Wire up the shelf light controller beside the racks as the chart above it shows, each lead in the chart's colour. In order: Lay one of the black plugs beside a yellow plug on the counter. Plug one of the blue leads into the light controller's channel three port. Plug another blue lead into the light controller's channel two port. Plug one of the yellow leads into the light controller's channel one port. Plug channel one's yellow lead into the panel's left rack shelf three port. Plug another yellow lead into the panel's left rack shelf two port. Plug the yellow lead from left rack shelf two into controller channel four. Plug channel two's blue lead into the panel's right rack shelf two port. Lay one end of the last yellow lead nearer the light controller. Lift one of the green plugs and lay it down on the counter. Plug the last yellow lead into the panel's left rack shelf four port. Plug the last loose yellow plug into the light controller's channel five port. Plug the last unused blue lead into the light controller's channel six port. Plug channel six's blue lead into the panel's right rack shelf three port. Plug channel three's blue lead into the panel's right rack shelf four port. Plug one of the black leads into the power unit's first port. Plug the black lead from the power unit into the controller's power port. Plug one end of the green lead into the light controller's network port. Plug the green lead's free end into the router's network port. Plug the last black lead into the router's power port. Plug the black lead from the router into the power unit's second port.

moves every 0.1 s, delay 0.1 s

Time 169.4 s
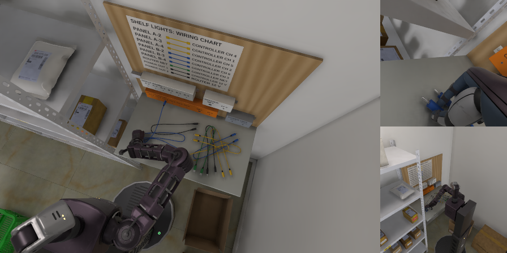C570 R426773332497600507486493599001t513528604i513547606m505538553r492534548l482534544e488702286

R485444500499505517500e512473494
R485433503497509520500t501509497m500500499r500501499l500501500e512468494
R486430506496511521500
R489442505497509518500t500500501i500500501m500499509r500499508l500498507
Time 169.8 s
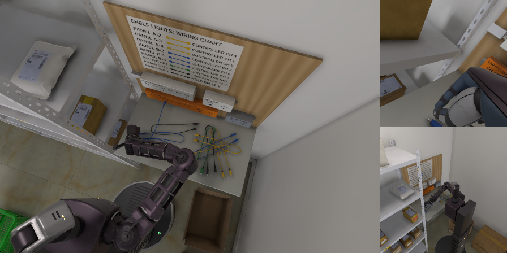C570 R420751332475596507496491600000t513534603i514541604m505538553r491535547l482535543e493692283

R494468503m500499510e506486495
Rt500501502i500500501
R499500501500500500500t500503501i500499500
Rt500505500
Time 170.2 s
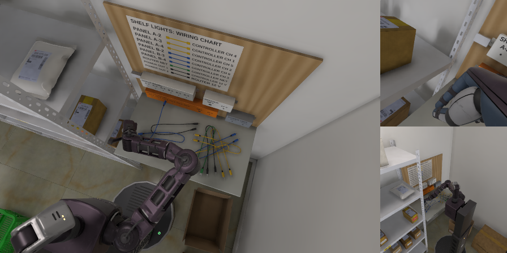C570 R418739334463593508503493600000t512532605i514543606m505536562r491534555l482533550e495686281

R499501498500500498500t500501499l501500500
R500505494499499494500t501497499i500502500
R503514492498498489500t501491499i499509500
R512532494498498485500t501489500i499513500
